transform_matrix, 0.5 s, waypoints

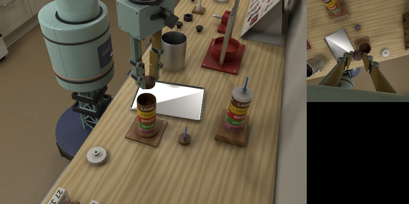R 470 -348 201, 0 1 -100, -41 -91 -1, 44. Camera 702 -941 734, -24 66 -71, 94 34 1
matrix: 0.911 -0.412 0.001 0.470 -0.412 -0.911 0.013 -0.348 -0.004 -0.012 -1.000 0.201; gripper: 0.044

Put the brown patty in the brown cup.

matrix: 0.864 -0.503 -0.002 0.482 -0.503 -0.864 0.001 -0.387 -0.002 0.000 -1.000 0.185; gripper: 0.041
